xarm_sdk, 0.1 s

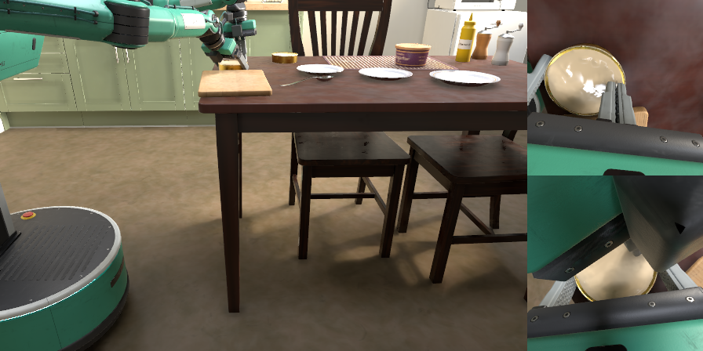R 654 371 770, 38 60 -70, 85 -53 -1, 100. L 692 371 792, 12 -2 -99, 98 -16 12, 2. Camera 713 -1059 1021, 3 90 -43, 100 -4 0
right.set_servo_cartesian([653.9, 371.1, 769.6, -179.5, -45.5, 57.4])
right.set_gripper_position(772)
left.set_servo_cartesian([692.0, 371.0, 792.3, 173.0, 0.2, 80.8])
left.set_gripper_position(15)

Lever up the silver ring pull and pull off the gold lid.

right.set_servo_cartesian([653.0, 371.7, 768.4, -179.2, -44.9, 57.3])
right.set_gripper_position(696)
left.set_servo_cartesian([693.8, 370.8, 793.3, 174.5, -0.2, 80.8])
left.set_gripper_position(33)
